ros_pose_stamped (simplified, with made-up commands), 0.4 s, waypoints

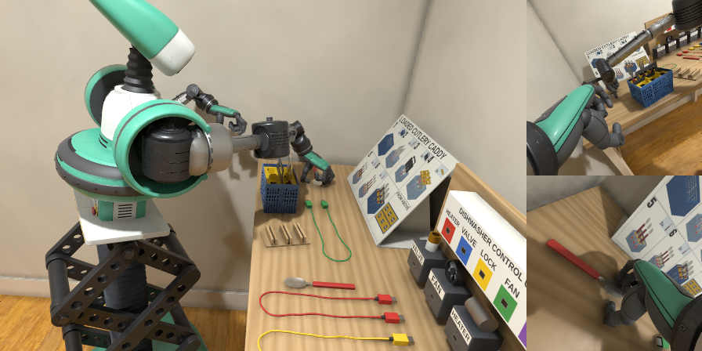R 653 8 -4, -5 -8 -100, 83 -55 0, 27, tips 16 17 106, 16 76 107, 6 43 74, -10 40 66, -22 39 59. L 413 202 138, 7 -49 -87, -73 57 -38, 19, tips 16 -23 107, 17 -71 108, 6 -43 74, -10 -41 66, -21 -40 59. Base. Camera -147 -878 583, 49 76 -43, 86 -51 7
right_pose: {position: {x: 0.6527, y: 0.0076, z: -0.0040}, orientation: {x: 0.881, y: 0.472, z: -0.038, w: 0.022}}
right_gripper: {position: 0.0273}
right_thumb: {thumb_x: 0.0161, thumb_y: 0.0173, thumb_z: 0.1065}
right_index: {index_x: 0.0163, index_y: 0.0759, index_z: 0.1069}
right_middle: {middle_x: 0.0064, middle_y: 0.0433, middle_z: 0.0742}
right_ring: {ring_x: -0.0097, ring_y: 0.0401, ring_z: 0.0659}
right_little: {little_x: -0.0217, little_y: 0.0392, little_z: 0.0592}
left_pose: {position: {x: 0.4131, y: 0.2024, z: 0.1383}, orientation: {x: 0.397, y: -0.882, z: 0.244, w: 0.070}}
left_gripper: {position: 0.0195}
left_thumb: {thumb_x: 0.0165, thumb_y: -0.0229, thumb_z: 0.1067}
left_index: {index_x: 0.0168, index_y: -0.0713, index_z: 0.1077}
left_middle: {middle_x: 0.0062, middle_y: -0.0434, middle_z: 0.0739}
left_ring: {ring_x: -0.0100, ring_y: -0.0406, ring_z: 0.0656}
left_little: {little_x: -0.0213, little_y: -0.0395, little_z: 0.0591}
base: {forward: 0.0000, left: 0.0000, turn_left: 0.000}

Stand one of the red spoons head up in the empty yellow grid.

right_pose: {position: {x: 0.6519, y: 0.0072, z: -0.0064}, orientation: {x: 0.881, y: 0.472, z: -0.039, w: 0.022}}
right_gripper: {position: 0.0231}
right_thumb: {thumb_x: 0.0161, thumb_y: 0.0214, thumb_z: 0.1064}
right_index: {index_x: 0.0164, index_y: 0.0730, index_z: 0.1078}
right_middle: {middle_x: 0.0064, middle_y: 0.0441, middle_z: 0.0736}
right_ring: {ring_x: -0.0098, ring_y: 0.0401, ring_z: 0.0655}
right_little: {little_x: -0.0211, little_y: 0.0395, little_z: 0.0585}
left_pose: {position: {x: 0.4133, y: 0.2023, z: 0.1383}, orientation: {x: 0.397, y: -0.882, z: 0.244, w: 0.070}}
left_gripper: {position: 0.0197}
left_thumb: {thumb_x: 0.0165, thumb_y: -0.0225, thumb_z: 0.1064}
left_index: {index_x: 0.0168, index_y: -0.0714, index_z: 0.1076}
left_middle: {middle_x: 0.0063, middle_y: -0.0434, middle_z: 0.0740}
left_ring: {ring_x: -0.0101, ring_y: -0.0406, ring_z: 0.0651}
left_little: {little_x: -0.0209, little_y: -0.0396, little_z: 0.0592}
base: {forward: 0.0001, left: 0.0002, turn_left: 0.000}
